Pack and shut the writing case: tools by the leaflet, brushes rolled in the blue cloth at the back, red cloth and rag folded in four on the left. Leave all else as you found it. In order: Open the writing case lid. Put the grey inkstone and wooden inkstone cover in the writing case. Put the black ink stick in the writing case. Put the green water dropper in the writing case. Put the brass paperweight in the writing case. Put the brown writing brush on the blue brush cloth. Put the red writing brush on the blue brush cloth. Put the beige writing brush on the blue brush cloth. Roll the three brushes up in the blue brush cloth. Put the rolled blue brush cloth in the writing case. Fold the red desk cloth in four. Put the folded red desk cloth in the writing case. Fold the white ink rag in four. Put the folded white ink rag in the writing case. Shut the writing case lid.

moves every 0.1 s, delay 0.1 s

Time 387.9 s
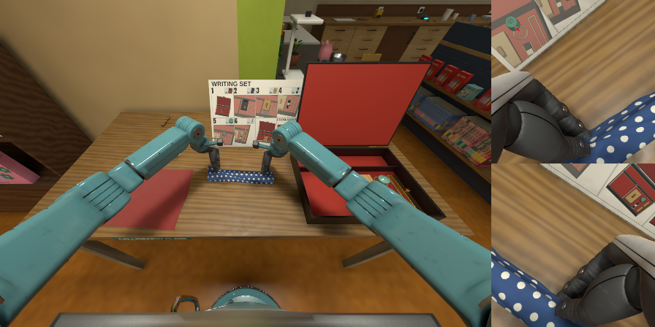C549 R519628356480591464506537592000t515540625i521550626m504549626e571579292 L470628361515591462493463407000t513461625i522452625m505452625e422574295 E500549

hold
hold
hold
hold
R500500502499500500500 L500501501499500501500
R500501503498500500500 L500501502497500501500
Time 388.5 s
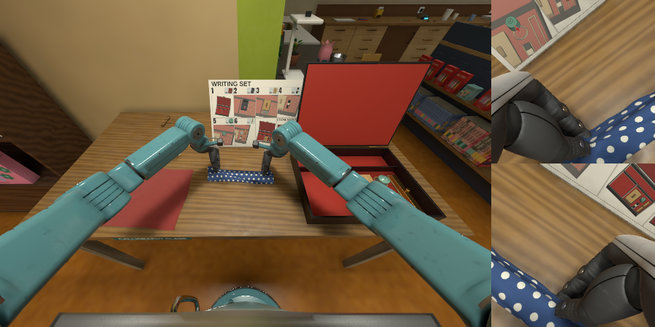C549 R519628357480591464506538592000t515540625i521550626m504549626e571579292 L470628361515591462493463408000t513461625i522452625m505452625e422574295 E500549

R500502504496500499500 L501501503496500501500
R500502505496500499500 L501502504496500501500
R500501506496499499500 L501502504496501501500
R500502506495499500500 L501502504496501501500
R500502506495500500500 L501502503495500501500
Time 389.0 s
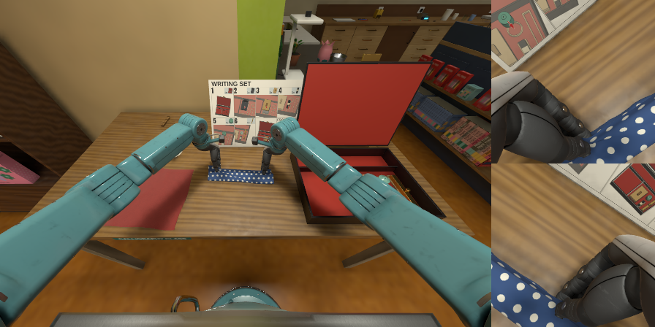C549 R519629359481589458506544590000t515540625i521550626m504549626e567576295 L471629362513589456493456410000t513461625i522452625m505452625e427571298 E500549

R500502505495500499500 L501502503495500502500
R500501506496500499500 L501501504496501502500
R500502506496499499500 L502502503496501501500
R500502504497499500500 L501502502497500501500
R500501502498500500500 L501501502498500501500
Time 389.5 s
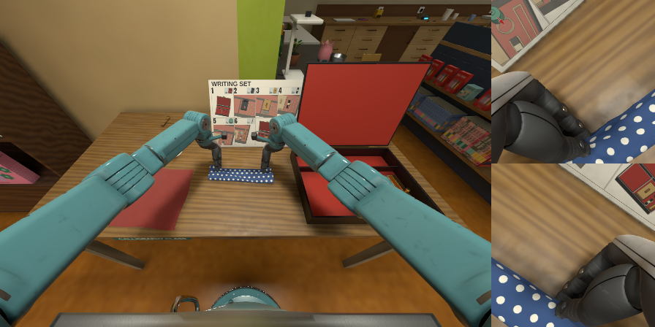C549 R519630361482585450506552585000t515540625i521550626m504549626e559570299 L471630363511585448494448415000t513461625i522452625m505452625e436566301 E500549

L500500501
R500500501499500500500
hold
hold
hold
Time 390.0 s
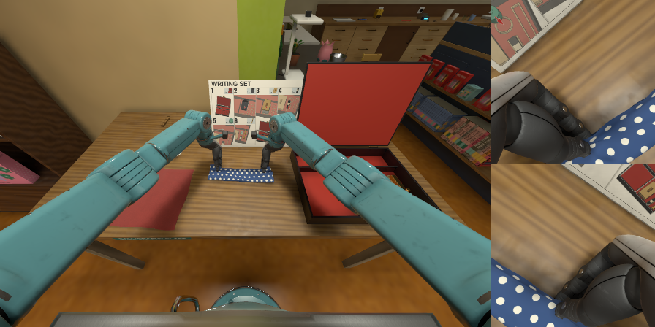C549 R519630362482584448506553584000t515540625i521550626m504549626e557568300 L471630364510584447494447415000t513461625i522452625m505452625e439564302 E500549

hold
L500500500499500500500
hold
hold
hold
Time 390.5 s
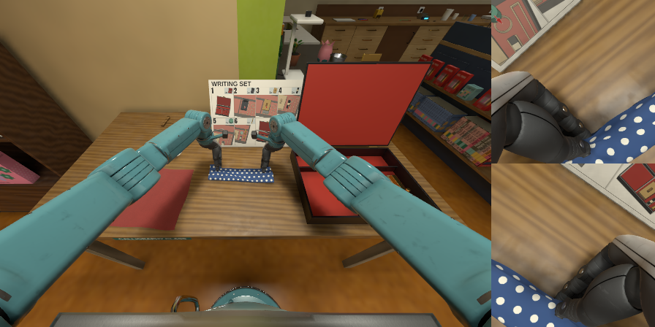C549 R519630362482584448506553584000t515540625i521550626m504549626e557568300 L471630364510584446494447416000t513461625i522452625m505452625e440564302 E500549

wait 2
Rt501512496i499493497 Li499506498
Rt501506497i499498499m500501498 Lt502493497i499500499m500498499
Rt500496499i500508501m500510500 Lt502503499i499490501m499490500
Rt500490499i500509499m500512498 Lt502510499i500484501m500486500
Rt501490500i500511500m500514500 Lt502512500i500485500m500486501
Ri500515500m500508500 Lt500508501i500491500m500492501
Rt500497500i500509500 Lt500503500m500497500
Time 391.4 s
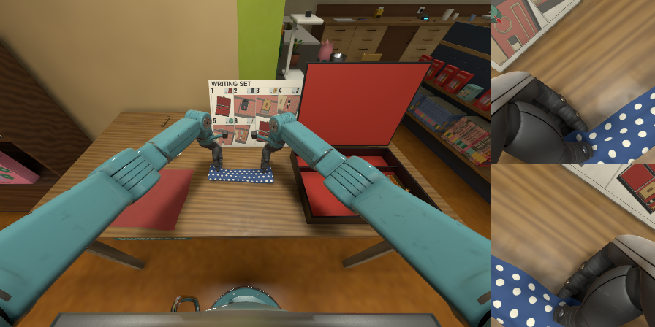C549 R519630362482584448506553584011t515532624i521556625m504560625e557568300 L471630364510584446494447416014t515468624i522438626m504438625e440564302 E500549

Ri500504500 Li499500500
Li500501500
hold
hold
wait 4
R500500501503500499500 L500501501503500499500
